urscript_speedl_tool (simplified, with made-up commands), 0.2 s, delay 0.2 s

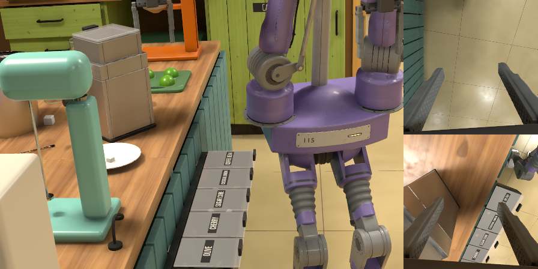R -163 457 1817, 0 100 0, 99 0 12, 79. L 379 448 1518, 0 100 0, 99 0 12, 80. Camera 1571, -3 38 92, 100 8 0

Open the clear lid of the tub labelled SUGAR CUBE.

right: speedl(in_tool([-0.179, 0.086, 0.014, 0.04, -0.02, 0.07]), a=5)
right: rq_move(47)
left: speedl(in_tool([0.000, 0.001, 0.000, 0.00, 0.00, 0.00]), a=5)
left: rq_move(0)
